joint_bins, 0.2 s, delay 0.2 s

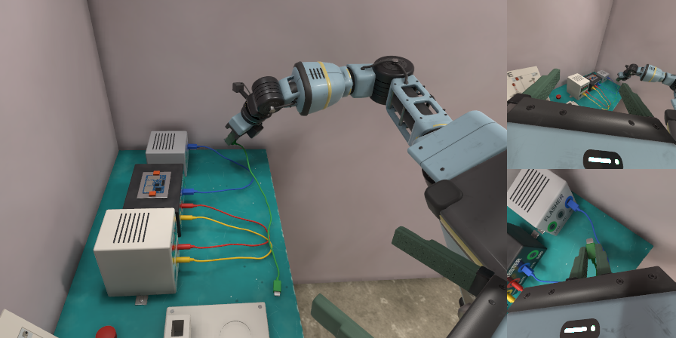R joints 86 104 -61 102 -112 63 58, 418 -697 896, 35 -42 -84, -76 -65 1, 16. L joints 120 43 -51 137 61 -48 -131, 418 10 1207, 48 -87 -7, -88 -48 -1, 110. Torso joints 334. Base. Camera 573 180 1469, -20 -77 -61, -98 21 5

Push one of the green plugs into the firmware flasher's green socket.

129 121 129 109 158 116 62 0 128 128 128 128 128 128 128 255 128 128 128 128
